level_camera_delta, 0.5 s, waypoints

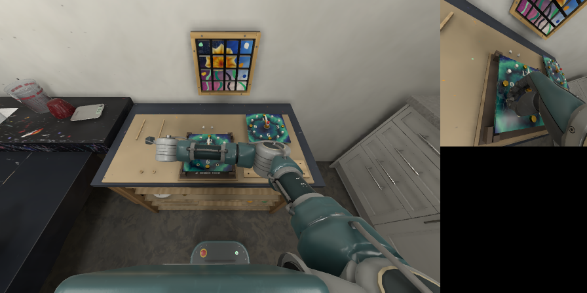R -136 577 363, 0 100 -1, 42 1 91, 3, tips 16 38 124, 24 54 125, 6 57 125, -10 43 56, -22 42 51. Base. Head 0 54. Camera 1455, 0 81 59, 100 0 0

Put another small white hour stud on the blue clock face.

R500505500500501500497t501515495i498493497m499490495r500500500l500500500 B500500500
